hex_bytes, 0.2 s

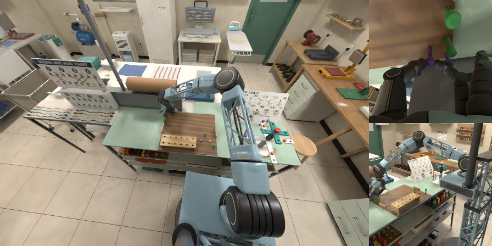R -119 867 757, 10 94 33, -94 -2 34, 14, tips 0 -21 175, 30 108 170, 0 17 178, -30 106 170. Base. Camera 1847, 0 81 59, 100 0 0

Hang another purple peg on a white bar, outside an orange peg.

7C87776D9800800800FFD8008008008007E78048008008008007C3824800800800
